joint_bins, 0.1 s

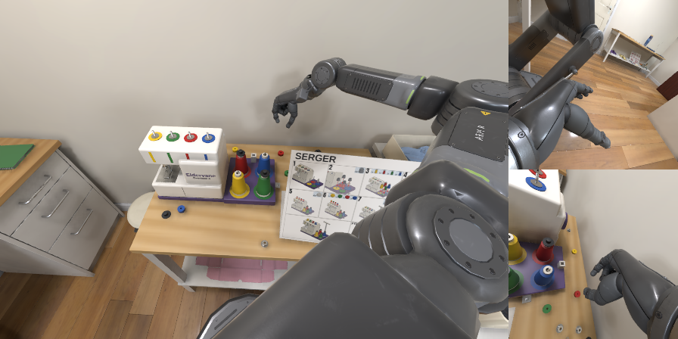R joints 102 84 -107 92 98 -47 -11, 464 -489 988, 1 1 -100, 97 26 1, 16, tips 15 25 125, 15 68 125, 7 43 74, -10 40 66, -21 39 59. L joints -2 18 -27 31 41 -94 -107, -83 334 540, -77 44 -47, 51 86 -3, 96, tips 15 12 123, 21 -106 124, 4 -106 125, -13 -107 122, -28 -104 102. Torso joints 331. Base. Head -37 49. Camera 59 -49 1419, 51 -40 -76, -61 -80 1

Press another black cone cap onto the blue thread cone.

127 132 129 128 118 128 143 41 128 128 128 128 128 128 128 128 128 128 128 128 128 128 128 128 128 128 128 128 128 128 255 128 128 128 128 128 128 128 128 128 128 128 128 128 128 128 128 128 128 128 128 128
